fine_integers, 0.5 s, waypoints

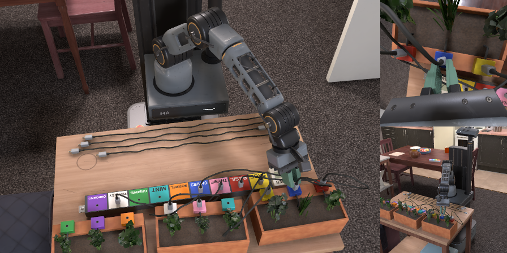R 632 277 878, 46 19 -87, 38 -93 0, 12. Base. Camera 1196 -68 1886, -61 7 -79, 11 99 0
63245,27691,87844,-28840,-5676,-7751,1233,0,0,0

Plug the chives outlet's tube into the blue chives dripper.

63241,27702,87832,-28832,-5683,-7762,2433,5,0,-2
